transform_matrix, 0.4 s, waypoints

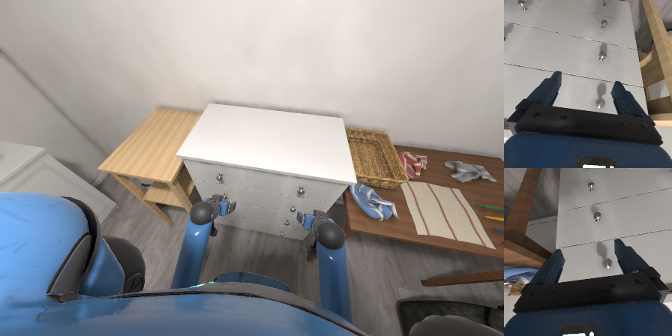R 421 -174 281, 57 0 -82, 0 100 0, 94. L 416 211 271, 58 0 -81, 0 100 0, 94. Base. Head 11 52. Camera 104 15 959, 61 12 -78, 20 -98 0
right matrix: -0.819 -0.001 0.574 0.421 -0.002 1.000 -0.002 -0.174 -0.574 -0.002 -0.819 0.281; gripper: 0.094
left matrix: -0.813 -0.003 0.582 0.416 -0.005 1.000 -0.002 0.211 -0.582 -0.004 -0.813 0.271; gripper: 0.094
base: 0.000 0.000 0.000
head: 0.200 0.900

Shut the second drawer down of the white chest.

done
